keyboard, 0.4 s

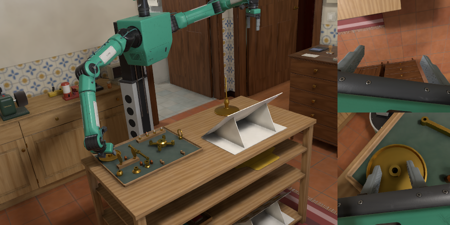R -409 874 1541, 12 71 69, 99 -1 -17, 50. L 521 417 2247, 0 100 1, -28 -1 96, 110. Base. Camera 902, -4 40 92, 99 10 0

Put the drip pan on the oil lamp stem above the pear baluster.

R> x40
